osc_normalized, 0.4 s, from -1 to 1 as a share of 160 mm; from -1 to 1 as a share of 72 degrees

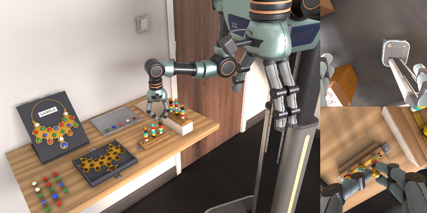R 384 -240 110, 0 0 -100, -98 19 0, 5, tips 0 -11 145, 12 11 146, -12 10 147. L 349 385 495, 0 0 -100, 0 -100 0, 126, tips 0 75 145, 12 -74 147, -12 -74 147. Base. Camera 630 745 739, -22 -84 -49, -95 29 -8

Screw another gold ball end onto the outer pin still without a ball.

[-0.001, 0.000, -0.036, 0.000, 0.000, 0.000, 1.00, 0.000, 0.000, 0.000, 0.000, 0.000, 0.000, 0.000, 0.000, 0.000, 0.000, 0.000, 0.000, 0.000, 0.000, 0.000, -1.00, 0.000, 0.000, 0.000, 0.000, 0.000, 0.000, 0.000, 0.000, 0.000, 0.000, 0.000, 0.000]
